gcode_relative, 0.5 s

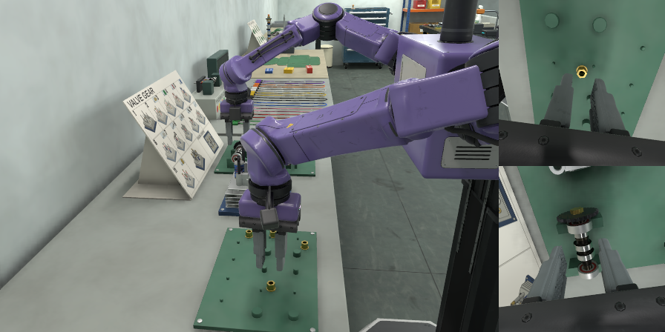R 553 -254 71, 0 0 -100, -100 3 0, 40. L 418 343 64, 0 0 -100, 99 -13 0, 24. Base. Camera 379 941 496, 11 -91 -39, -99 -11 -3

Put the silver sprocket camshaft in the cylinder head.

T1 G91 G1 X-0.4 Y0.1 Z-30.1
